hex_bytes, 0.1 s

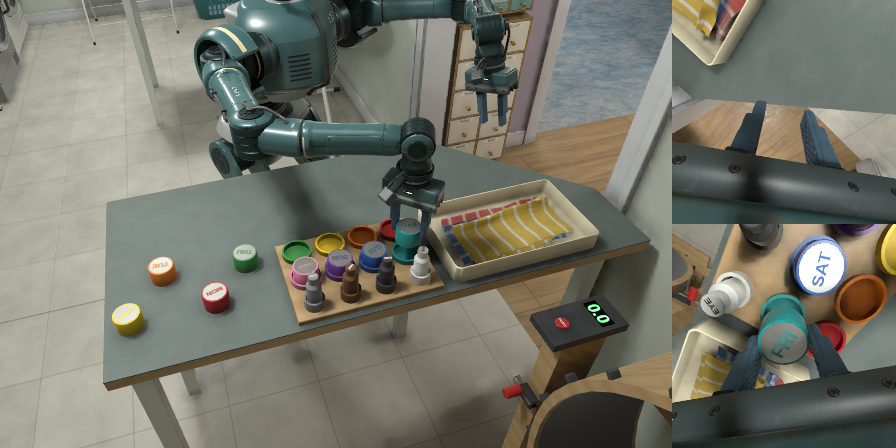R 130 734 799, 0 100 -1, -89 0 46, 49. L 357 678 1114, 18 97 -17, -70 25 67, 39. Base. Camera 822, -2 67 74, 100 2 0

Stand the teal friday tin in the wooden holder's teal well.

8068048358008008009A2800800800800800800A57800800800
